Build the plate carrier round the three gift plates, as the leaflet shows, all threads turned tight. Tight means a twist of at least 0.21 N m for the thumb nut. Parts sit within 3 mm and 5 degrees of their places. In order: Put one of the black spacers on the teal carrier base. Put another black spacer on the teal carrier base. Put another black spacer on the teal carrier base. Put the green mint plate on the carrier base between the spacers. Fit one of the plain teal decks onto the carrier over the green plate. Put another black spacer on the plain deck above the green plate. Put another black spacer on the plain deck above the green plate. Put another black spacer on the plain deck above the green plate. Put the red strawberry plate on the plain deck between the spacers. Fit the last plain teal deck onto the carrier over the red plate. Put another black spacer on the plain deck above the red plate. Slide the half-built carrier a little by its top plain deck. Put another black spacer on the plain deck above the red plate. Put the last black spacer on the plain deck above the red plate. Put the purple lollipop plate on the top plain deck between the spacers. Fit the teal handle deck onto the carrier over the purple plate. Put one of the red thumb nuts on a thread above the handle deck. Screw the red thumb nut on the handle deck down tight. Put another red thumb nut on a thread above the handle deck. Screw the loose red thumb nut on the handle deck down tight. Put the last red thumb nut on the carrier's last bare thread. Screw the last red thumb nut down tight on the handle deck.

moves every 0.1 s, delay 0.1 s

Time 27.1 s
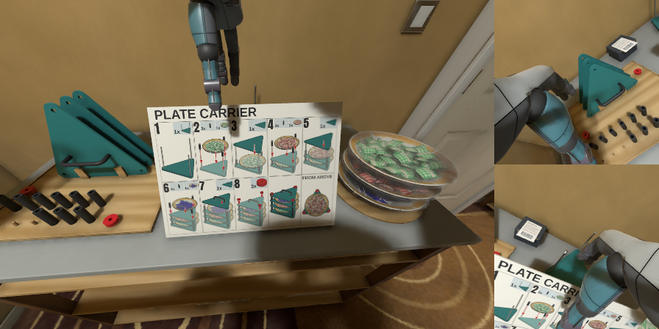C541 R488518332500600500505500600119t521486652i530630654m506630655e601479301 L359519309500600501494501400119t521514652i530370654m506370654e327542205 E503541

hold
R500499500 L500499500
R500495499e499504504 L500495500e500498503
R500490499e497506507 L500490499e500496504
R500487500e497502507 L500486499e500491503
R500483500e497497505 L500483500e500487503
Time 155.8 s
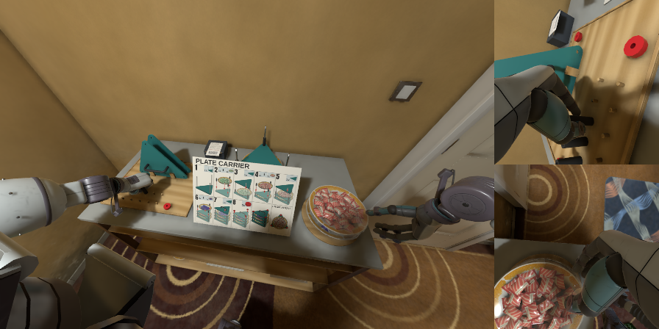C545 R613632315443571542557570458048t521524653i530592654m506593655e666550199 L374657369461586534435500424003t521458653i524425655m509445592e329547249 E522546

L501499500i501508498m500500496
L500494500t501492498m500500496
L501486501m500500496e499496495
L504474501500499500500m500500496
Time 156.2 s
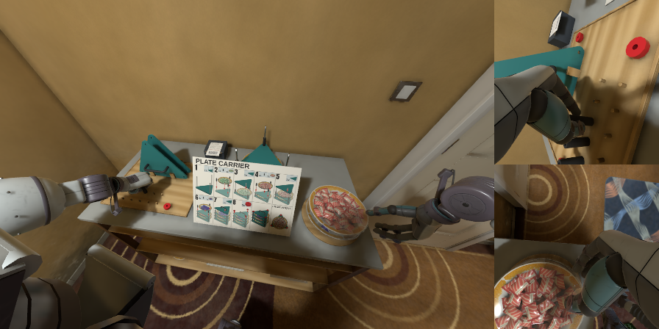C545 R613632315443571542557570458048t521524653i530592654m506593655e666550199 L374655369461586534435500424001t521457653i524425655m509446587e329547248 E522546

L510464502500498500500
L523463504500496501500m500500496
L535464508500494501500
L541466510500493500500m500500497e502504521
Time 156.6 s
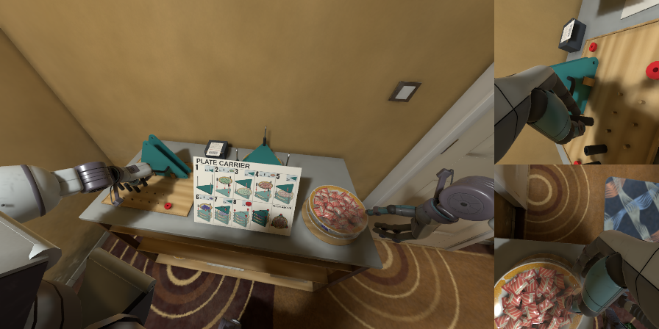C545 R613632315443571542557570458048t521524653i530592654m506593655e666550200 L381641371459585532439501421002t521458653i524425655m509446582e329543248 E522546

L542467510500492500500m500499497e503506527
L541467510500492501500e504503534
L541467510500492501500e506499541
L542469509499492500500e507496544
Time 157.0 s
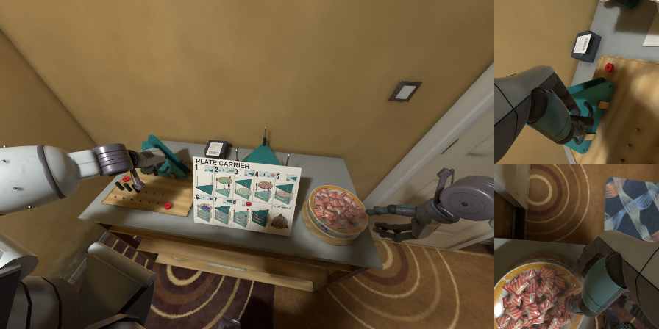C545 R613632315443571542557570458048t521524653i530592654m506593655e666550199 L399626375456585527448501414002t521458653i524425655m509445579e330545259 E522546

L542468509500493500500
L542467509500493501500
L542467509500492501500
L542467510500492500500
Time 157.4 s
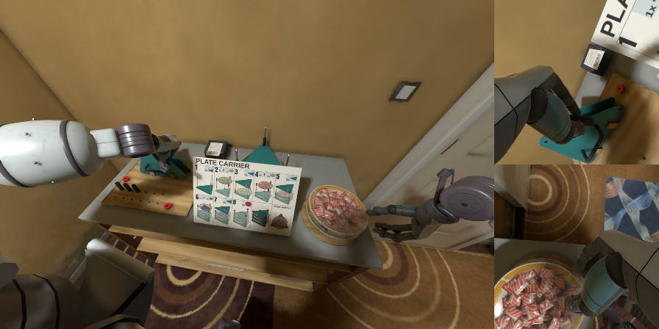C545 R613632315443571542557570458048t521524653i530592654m506593655e666550199 L417612378453585522458501409002t521458653i524425655m509445579e334542278 E522546

L541468510500492500500
L542468509499492501500
L543469509499493501500
L544471510500493501500e537477554
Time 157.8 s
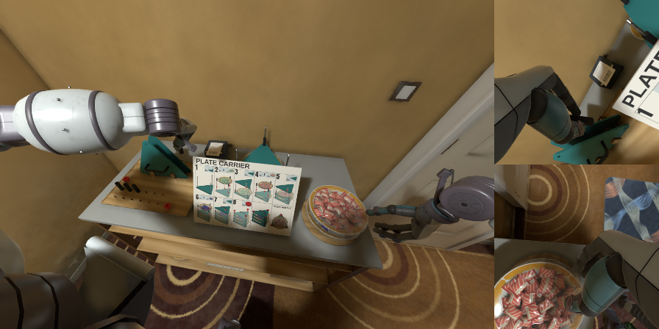C545 R613632315443571542557570458048t521524653i530592654m506593655e666550199 L435598381451586516469501405002t521458653i524425655m509445579e345536302 E522546

L545474509500492501500e542475553
L548476508500493500500e546476550
L550480508500493500500e548477547
L551486507500493501500e553481546
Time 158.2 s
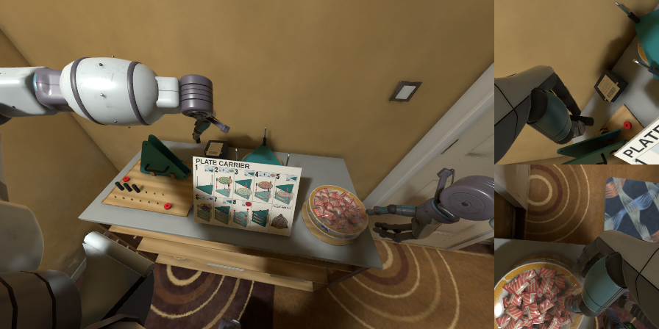C545 R613632315443571542557570458048t521524653i530592654m506593655e666550199 L454587385450586511480501402002t521458653i524425655m509445579e362526324 E522546

L552488506500494501500e555484541
L552493505500495500500e555487536
L552497504500495500500e556489532
L552504502500495500500e557495530
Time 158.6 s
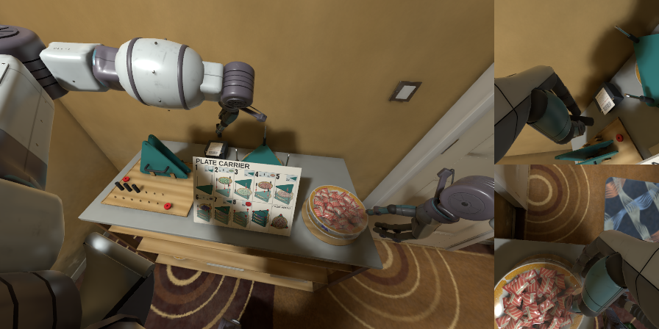C545 R613632315443571542557570458048t521524653i530592654m506593655e665550199 L477582387449586506489500401002t521457653i524425655m509445579e385518342 E522546

L553505502501496500500e557495526
L552511502500497500500e559488521
L551512501500497500500e560479515
L550513500501497500500e560481511
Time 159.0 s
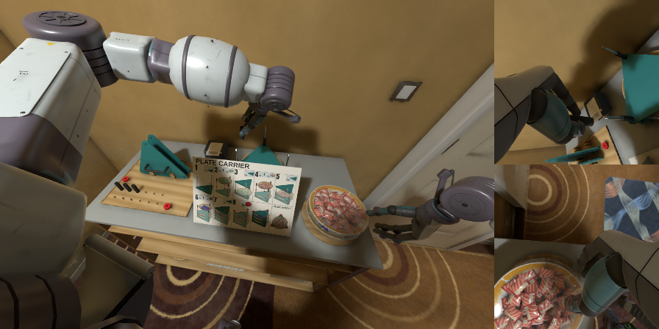C546 R613632315443571542557570457048t521524653i530592654m506593655e666550199 L500586387448585503495500400002t521457653i524425655m509445579e411515353 E522546

L550517499e557495511
L550518500500498499500e555504509
L549518500500497499500e557497505
L549515501501498499500e557496501
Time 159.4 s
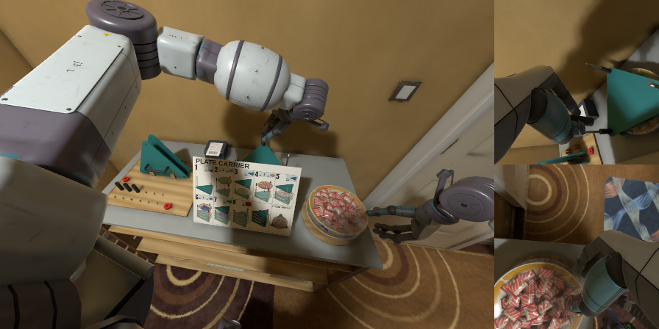C545 R613632315443571542557570457048t521524653i530592654m506593655e665550199 L522593387448585500500500400002t521458653i524425655m509445579e437511359 E522546

L549517499501498500500e553508501
L546516499500498499500e548514500
L541514500500498499500e541513498
L529511500e529510497
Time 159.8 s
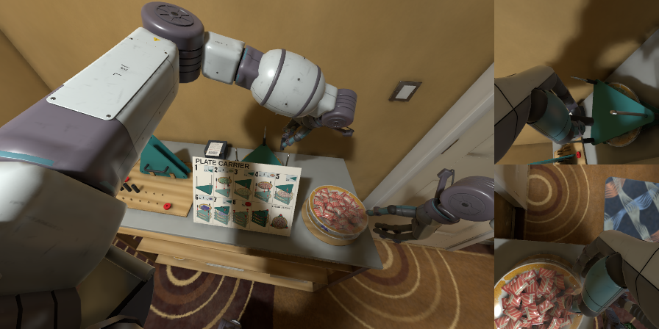C545 R613632315443571542557570458048t521524653i530592654m506593655e665550199 L542600387448585498503500400002t521457653i524425655m509445579e460513359 E522546

L517506500
L507502500
hold
hold
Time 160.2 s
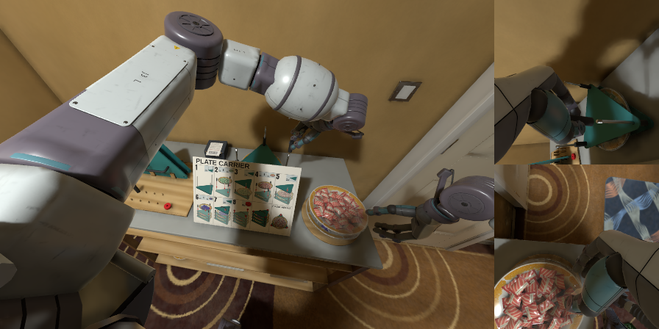C545 R613632315443571542557570458048t521524653i530592654m506593655e666550199 L549603388448585498504500400002t521457653i524425655m509445579e470516358 E522546

L500500500
hold
hold
L500503500503499500500
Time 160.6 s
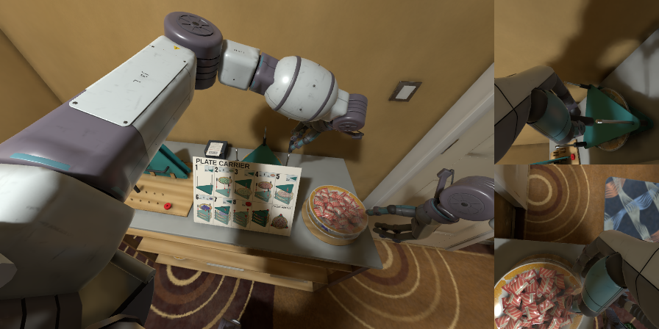C545 R613632315443571542557570458048t521524653i530592654m506593655e666550199 L549603387448585498504500400002t521457653i524425655m509445579e470516358 E522546

L500506499505499500500
L500509498504500500500
L501508499503501500500
L500508499
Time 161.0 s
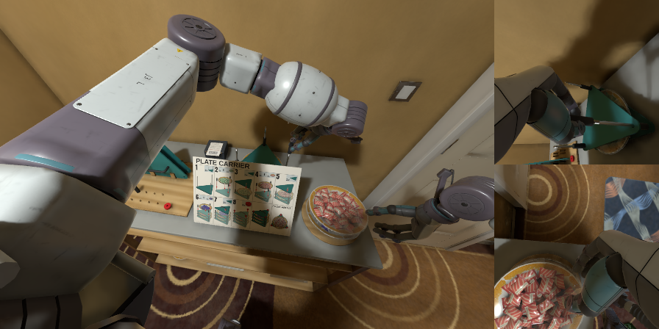C545 R613632315443571542557570458048t521524653i530592654m506593655e666550199 L549605387448585503504506400002t521457653i524425655m509445579e471518358 E522546

L500509499501500500500
L500514500
L500521500e506510501
L500533500e507516501
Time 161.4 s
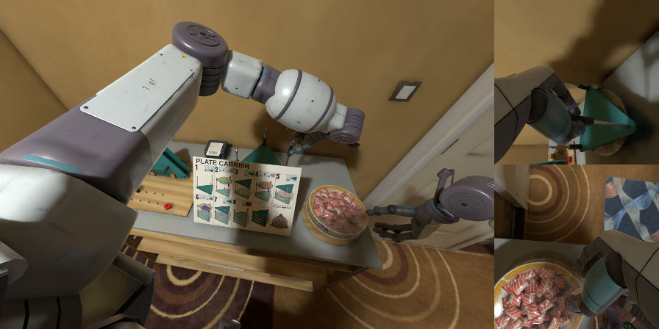C545 R613632315443571542557570458048t521524653i530592654m506593655e666550199 L550611387448585504504507400002t521457653i524425655m509445579e472520358 E522546

L500542500e508524501
L500545501e508527500
L500543500500500500500e508527499
L500534500e506521499
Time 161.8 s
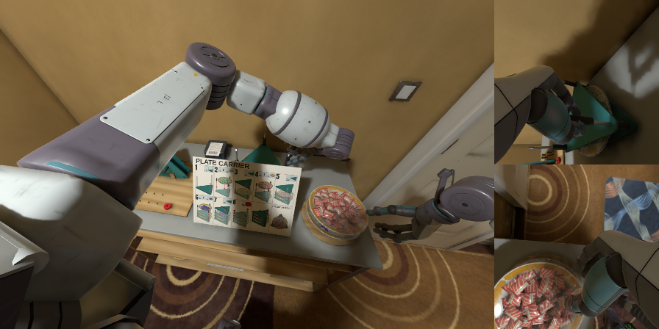C545 R613632315443571542557570458048t521524653i530592654m506593655e666550199 L549628387448585504504507400002t521457653i524425655m509445579e476529358 E522546

L499525500e504515499
L499517499
L500511499
L500507500
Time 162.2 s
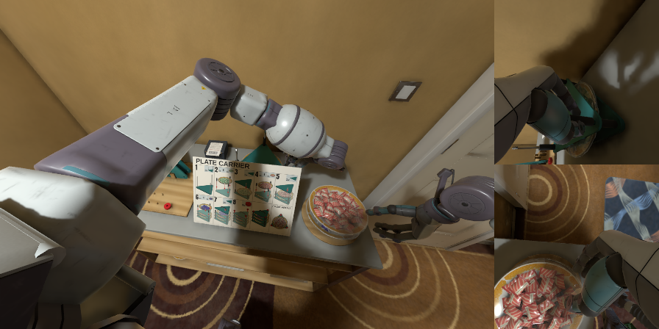C545 R613632315443571542557570458048t521524653i530592654m506593655e666550199 L549638387448585504504507400002t521458653i524425655m509445579e478537358 E522546

L500503500
hold
hold
Lt500504500i499497500m500499500
Lt501504500i500497500
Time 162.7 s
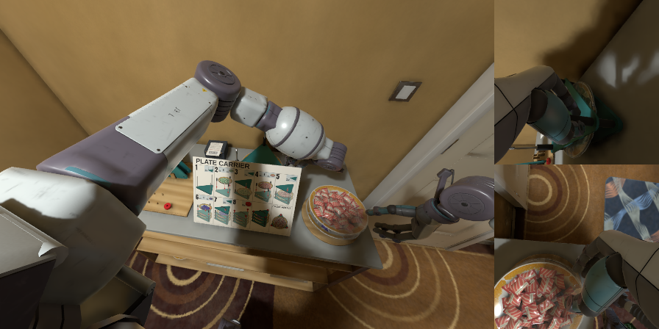C545 R613632315443571542557570458048t521524653i530592654m506593655e666550199 L549640387448585504504507400002t521458653i524425655m509445579e478538358 E522546

hold
Lt501504500i500497500
Lt499506500i501497500
Lt498506500
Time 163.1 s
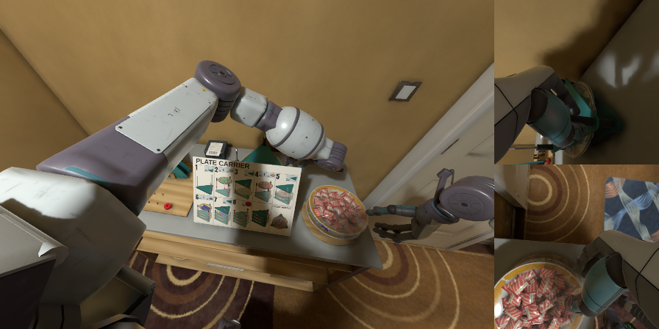C545 R613632315443571542557570458048t521524653i530592654m506593655e666550199 L549640387448585504504507400010t522463653i524421655m509444579e478538358 E522546

Li501497500
Li501497500
Li501497500
Li501498500
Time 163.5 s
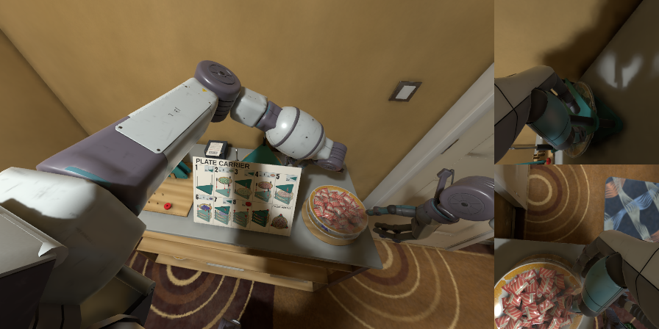C545 R613632315443571542557570458048t521524653i530592654m506593655e666550199 L549640387448585504504507400016t521467653i525418655m509444579e478538358 E522546

Li501499500
Li501500500
L500499500i501500500
L500493500i501500500
L500485500i501500500
L500472500i501500500e495481501
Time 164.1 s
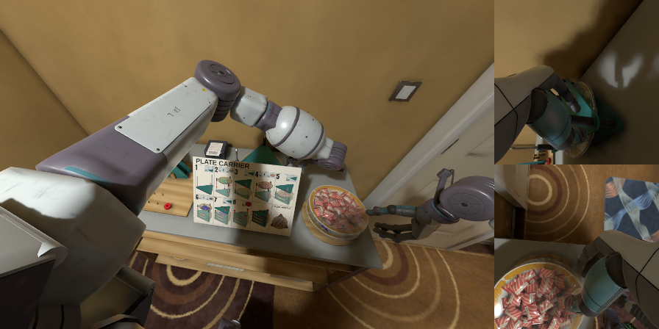C545 R613632315443571542557570458048t521524653i530592654m506593655e666550199 L549639387448585504504507400017t520468653i527417655m509444579e478538358 E522546

L500460500i501500500e494474501
L500450501i501500500e491469501
L500449500i501500500e491469500
L500450500i501500500e492471499
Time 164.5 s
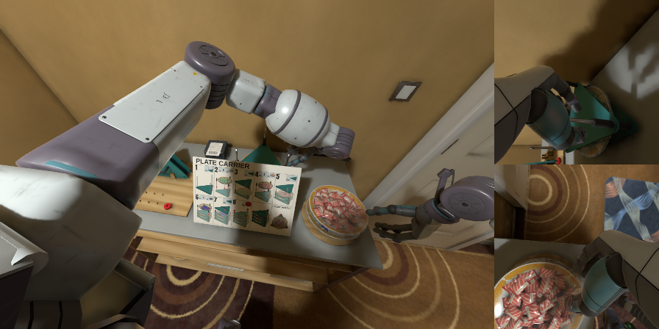C545 R613632315443571542557570458048t521524653i530592654m506593655e666550199 L549622387448585504504507400017t520468653i528417655m509444579e475527358 E522546

L500455501i501500500e493474498
L500468500e496482498
L500481500
L500491501
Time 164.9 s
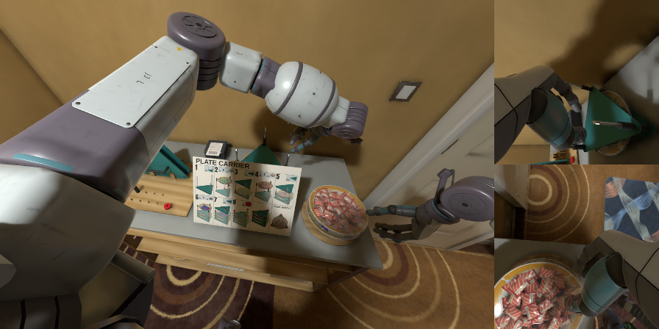C545 R613632315443571542557570458048t521524653i530592654m506593655e666550199 L549603387448585504504507400017t520468653i529417655m509444579e471516358 E522546

hold
hold
hold
Li500499500
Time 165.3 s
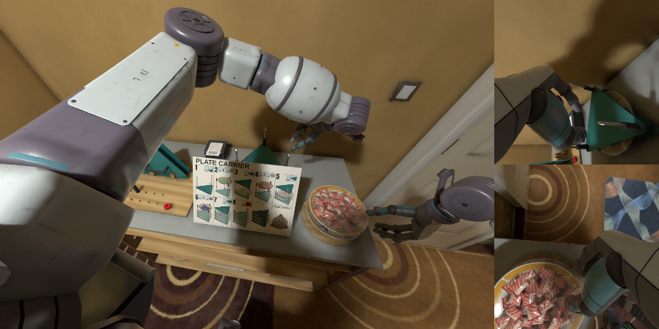C545 R613632315443571542557570458048t521524653i530592654m506593655e666550199 L549601387448585504504507400017t520468653i529417655m509444579e471515358 E522546

Lt500505502i500493502m500502505
Lt500519503i500481503m499503526
Lt501528502i500464501m497481560
Lt501538497i500464497m497443566
Li500478496m498432545
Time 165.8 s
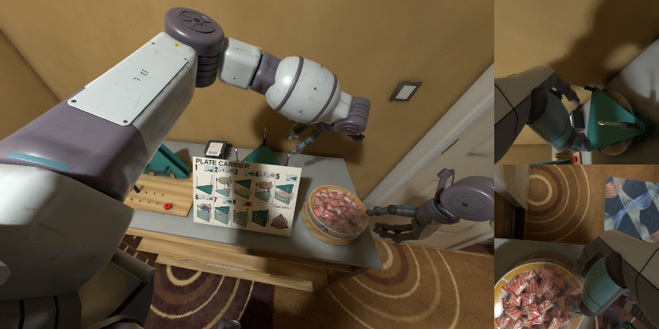C545 R613632315443571542557570458048t521524653i530592654m506593655e666550199 L549601387448585504504507400056t521490656i530387658m507440626e471515358 E522546

Lt501517497i500489497m500453515
Lm500480502
Lm500486500
hold
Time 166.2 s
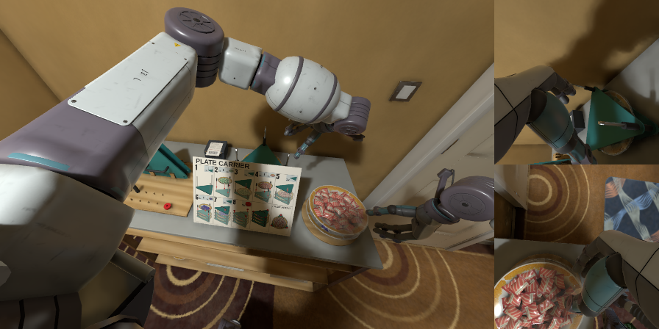C545 R613632315443571542557570458048t521524653i530592654m506593655e666550199 L549601387448585504504507400118t522513652i530370654m506379655e471515358 E522546

L501500499t500499500i500502500m500503499
L504499496498498498500t500496501i500505501m500511499
L507497491496496496500t499493501i500507501m500511500
L511496486494494493500t499490501i500509501m500509501e504490497
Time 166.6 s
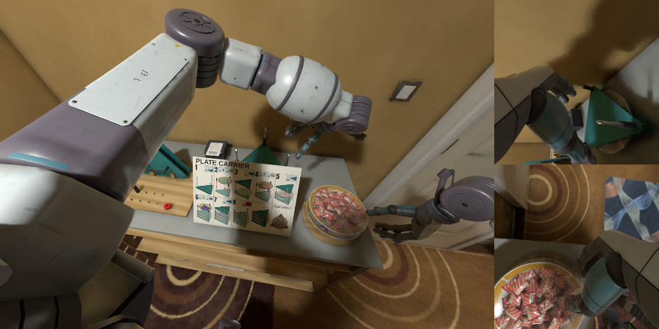C545 R613632315443571542557570458048t521524653i530592654m506593655e666550199 L550601386450586501506505400113t522511653i530374654m506380654e471515358 E522546

L516496481492492490500t500489500i500510500m500509500e505487496
L519496479491491489500t500489500i500510500m500510500e501498499
L517501479490490488500t500490500i500510500m500511500e496510503
L515504483490490488500t500490500i500510500m500511500
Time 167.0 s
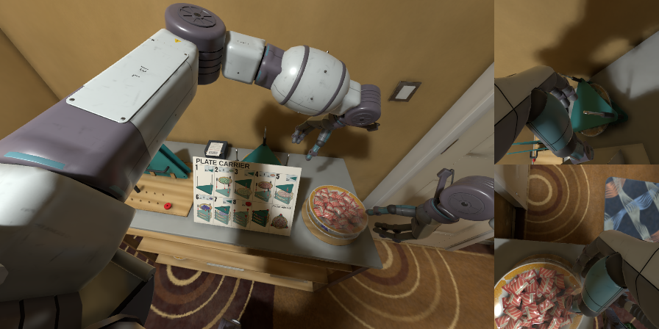C545 R613632315443571542557570458048t521524653i530592654m506593655e665550199 L558600377463592485518492402087t522497653i530387655m506392654e472513357 E522546

L514505485490490488500t500489500i500511500m500511500
L513508485490490488500t500489500i500510500m500506500
L513512486489490488500t500490500i500511500m500505500
L511515488489490488500t500491500i500505500m500504500
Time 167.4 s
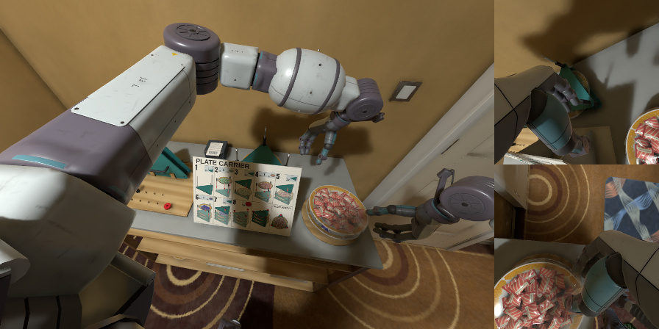C545 R613632315443571542557570458048t521524653i530592654m506593655e666550199 L565603369484593467529473408061t521484653i529401655m506404655e469520359 E522546

L510518489490490488500t500498500i500505500
L509521491490490488500t500497500
L508524492490490488500t500499500m500501500
L507528493490490488500t500495499i500504499m500502499
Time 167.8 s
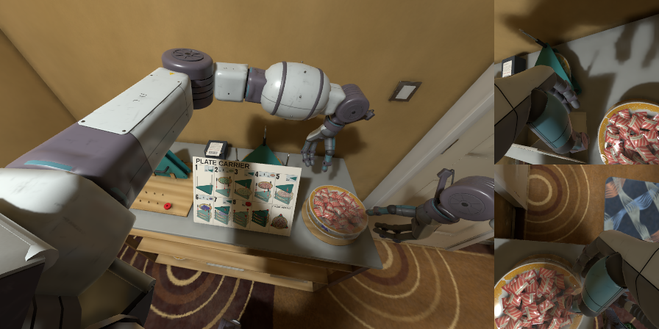C545 R613632315443571542557570458048t521524653i530592654m506593655e666550199 L571611364506588453536454419051t521478653i529407655m506407655e464531361 E522546

L506530495490489488500t500498500i500501500m500501500
L505533497490490488500m500499500
L503533498491491489500m500499500
L502526499493493491500
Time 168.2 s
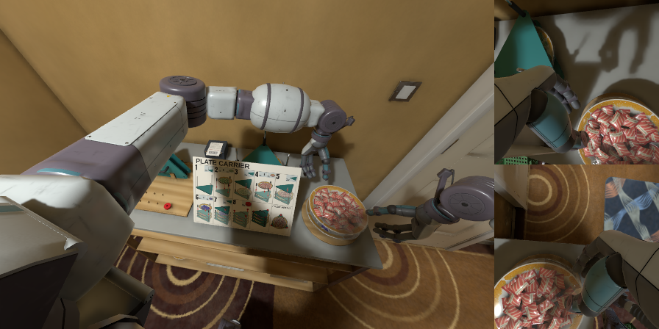C545 R613632315443571542557570458048t521524653i530592654m506593655e666550199 L574624361528577443537436433048t521476653i529408655m506408654e457546361 E522546

L501516500496495494500
L501508500498497497500
L500504499
hold
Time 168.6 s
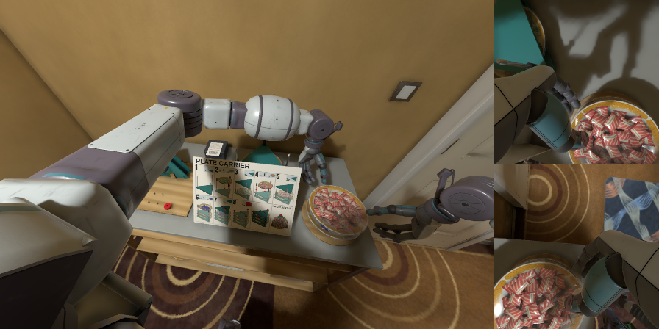C545 R613632315443571542557570458048t521524653i530592654m506593655e666550199 L575630361537571440536430439048t521476653i529408655m506408654e452554360 E522546

hold
hold
R500506500 L500507500
R500514500500501500500 L500514499
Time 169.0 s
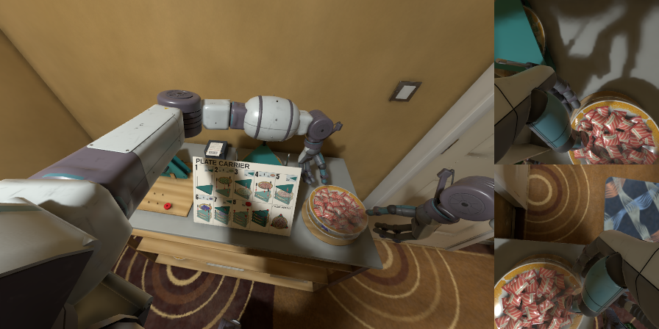C545 R613632315443571542557570458048t521524653i530592654m506593655e666550199 L575631361537571440536430439048t521476653i529408655m506408654e452554360 E522546

R500525499 L500525499
R500530501 L501530499
R496527505 L505528495
R491519510 L509521490e509509498
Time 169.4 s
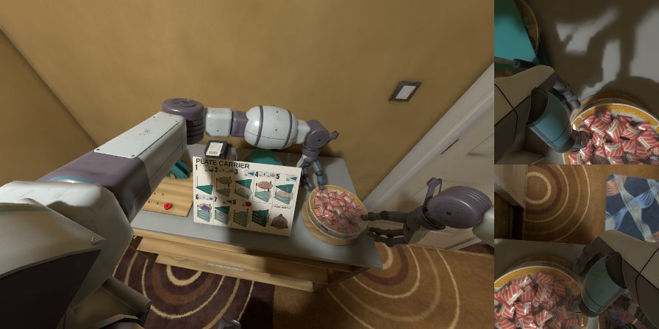C545 R613643315443571542556570457048t521524653i530592654m506593655e665554200 L575642360537571440537430439048t521476653i529408655m506408654e453560359 E522546

R490510511 L510510489e509503499
R491504509 L508504490500500500500e507502499
R495500506 L505499494
hold
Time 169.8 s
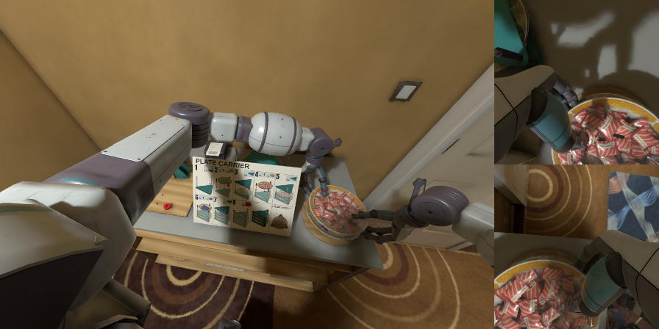C545 R609646319444571542557570457048t521524653i530592654m506593655e664557206 L579645356537571440536430439048t521476653i529408655m506408654e457562358 E522546

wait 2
Rt500504500i500499500m500498500 Lt500498500i500503500m500501501
Rt500508500i500495500m500495500 L500500500t500495500i500506500m500504501
Rm500495500 Lt500495500m500505500
Rt500505500i500495500m500495500 Lt500495500i500506500m500506500
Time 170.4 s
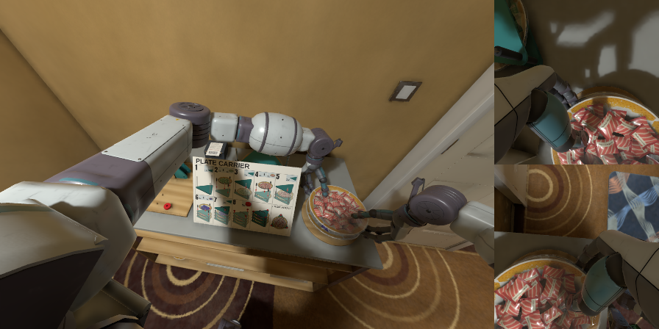C545 R609647320444571542557570457043t521527654i530591654m506590655e664557207 L579645356537571440536430439044t522474653i529411655m506409655e457563358 E522546

Rt500505500i500496500m500495500 Lt500496500i500506500m500506500
Rt500504500i500496500m500495500 Lt500496500i500506500m500505500
Rt500504500i500495500m500495500 Lt500496500i500501500m500506500
Rt500501500i500501500m500495500 Lt500496500m500506500
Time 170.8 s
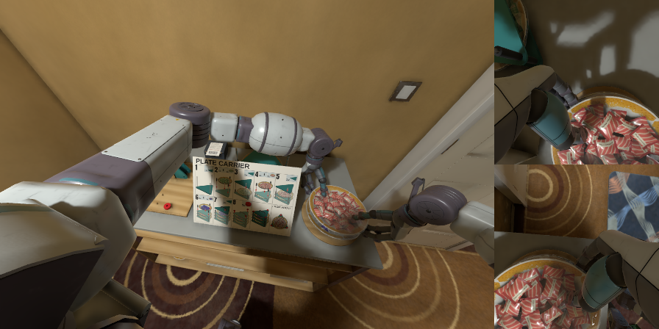C545 R609647319444571542557570457030t521534654i530585655m506584655e664557207 L579645356537571440536430439032t522469653i529417655m506416655e457563358 E522546

Rt500499500i500501500m500498500 Lt500496500m500506500
Rt500506498i500496499m500499499 Lt500499500m500500499
Rt501512497i500492498m500497498 Lt500496499i500506499m500503499
Rt501515496i500490498m500495498 Lt500491498i500510498m500505498
R500499500t501512497 Lt501487497i500512497m500507498
R500495500i500491498 L500495500t501488497
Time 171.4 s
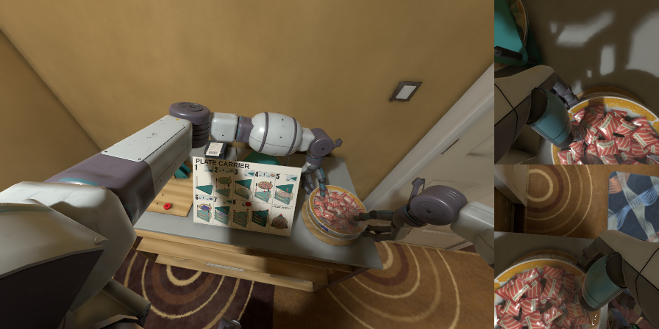C545 R609647319444571542556571457023t521539652i530584654m506582654e664557207 L579645356537571440536430439024t522464653i529418655m506420655e457563358 E522546

R500490502t501509498i500490498m500495498 L500490501t501488497i500511497m500507498
R500481507500499499500m500494498 L500481505500499500500i500511497m500507497
R499474514500498499500t502508498 L498474511500498500500
R499467525500497500500 L496468521500497500500
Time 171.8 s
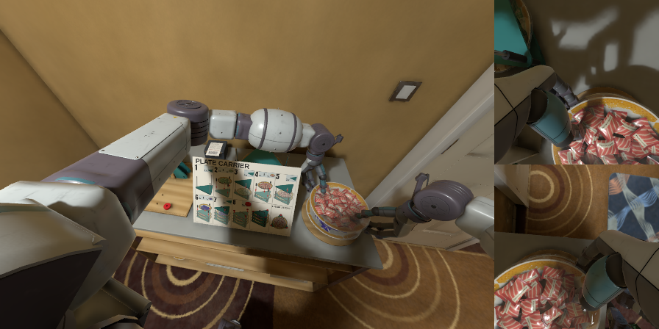C545 R609641321444571542557571458022t521540652i530584655m506582655e664556207 L579640357538571440537429440022t521462653i530419655m505420655e456561359 E522546

R499464534499496500500e499492530 L495465529500497500500e496478504
R500462539499496500500e498490535 L495463533500496501500
R499461541500495500500 L495461534500495501500
R498461541500495499500 L493462533500495500500
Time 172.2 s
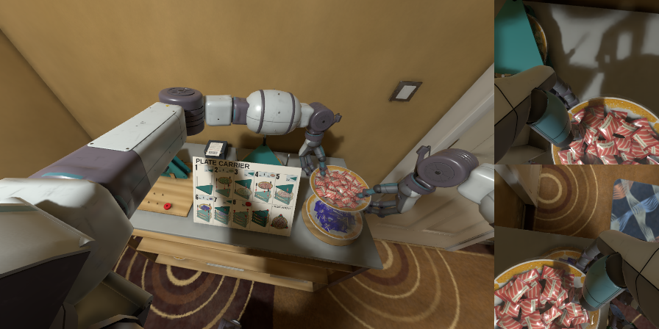C546 R609625335441571539559571461022t521540652i530583655m506581655e664553217 L577624370541570442540429442022t521462653i530419655m505421655e454552360 E522546

R497461541500495499500 L491461533501495500500
R492463542500494500500 L486462533501495501500
R486465543500493500500 L480466532501494501500e487480501
R480470544500492499500 L472471531500492500500e479482501
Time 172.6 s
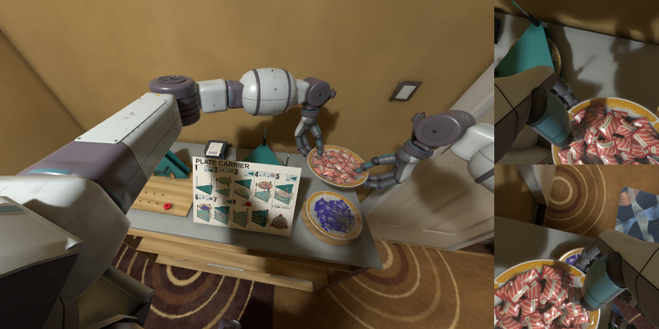C545 R607610353437570534562571466022t521540652i530583655m506582655e661550234 L572608384545571446544429445022t521462653i530419655m505421655e451545361 E522546

R473473544500492499500 L464475529500491500500e472485500
R466480542500491499500 L457481526500490501500
R462484539500490499500e477492548 L453485522500490501500
R459489535500490499500e475493546 L450490518501490500500
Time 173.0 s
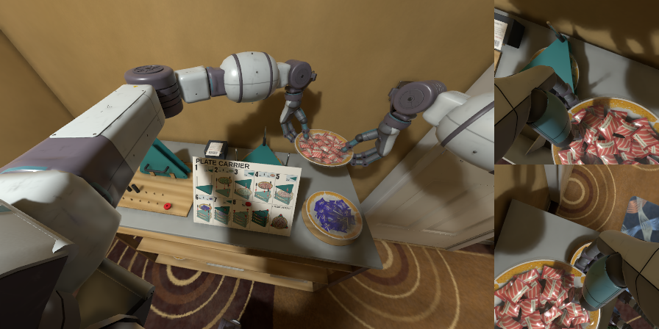C546 R595600371434571525566571475022t521540652i530583655m506582655e654548254 L557599397553571452552429452022t521462653i530419655m505421655e439539361 E522546

R456493533500490500500e473496544 L448493515501490500500
R454498531500490500500e471499543 L447497513500490501500
R453499531501490499500e470499542 L447499512500490501500
R453499531501490499500e467498540 L447500512500490501500
